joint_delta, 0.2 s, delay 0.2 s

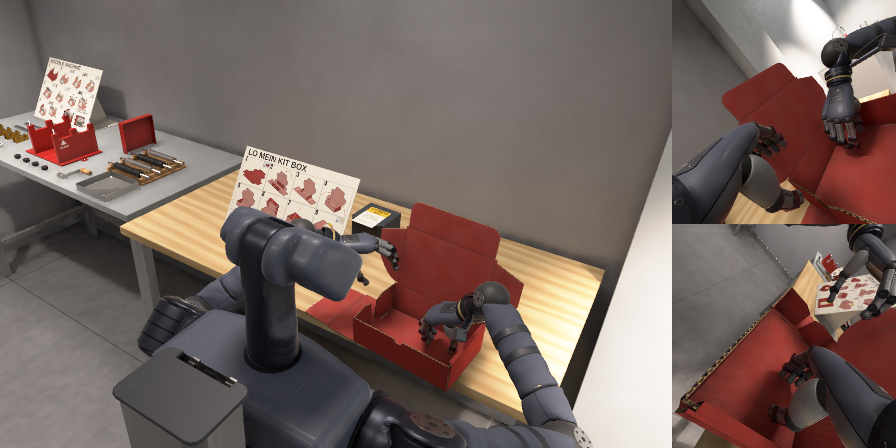R joints 59 31 -53 92 78 -73 -41, 566 -73 831, 17 -2 -99, 9 100 0, 40, tips 15 19 125, 21 74 126, 3 74 125, -12 75 121, -27 77 110. L joints 42 36 -26 107 69 -58 -11, 592 109 948, 33 -40 -86, -56 65 -52, 66, tips 15 -7 125, 21 -87 125, 4 -87 125, -13 -88 122, -27 -89 109. Torso joints 581. Base. Camera -378 -363 1696, 74 46 -50, 54 -84 2

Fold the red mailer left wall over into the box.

R477498494486489523479501t500499499i501501500m500500500r500500500l500500500 L472518518504339513632501t500500500i500500500m500500500r500500499l500498500 B500500500
